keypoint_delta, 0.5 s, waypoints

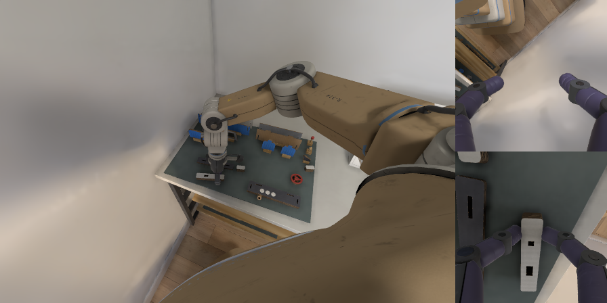R -32 618 363, 0 100 0, -9 0 -100, 17, tips 0 -17 146, 0 17 147. L -339 144 -91, -1 100 0, -87 -1 -49, 60, tips 0 39 146, 0 -38 146. Base. Head -31 52. Camera 647, 0 78 62, 100 0 0

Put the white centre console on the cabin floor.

R500458499498501485500501515t500507498i500490497 L500500500497500498504500502t500500500i500500500 B500500500
